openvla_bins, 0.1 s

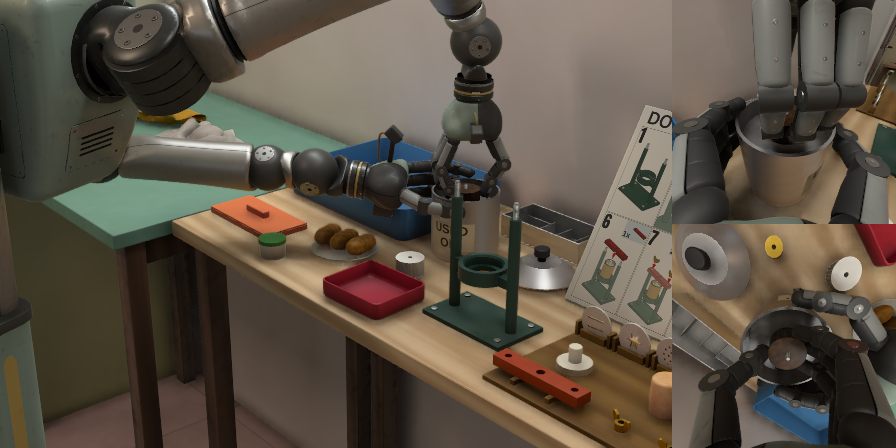R 208 -56 1754, 0 92 39, -100 1 -3, 38, tips 0 -25 144, 23 18 144, 0 31 147, -23 22 145. L 194 -43 1765, 98 17 -13, -19 39 -90, 101, tips 0 61 145, 23 -51 147, 0 -57 146, -23 -57 146. Base. Camera 1584, -2 -92 -38

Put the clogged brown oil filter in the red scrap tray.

128 123 126 128 128 128 46 128 126 129 128 129 129 128 129 128 128 128 129 128 128 128 128 128 128 174 128 128 128 128 129 128 128 128 128 128 128 128 128 128 128
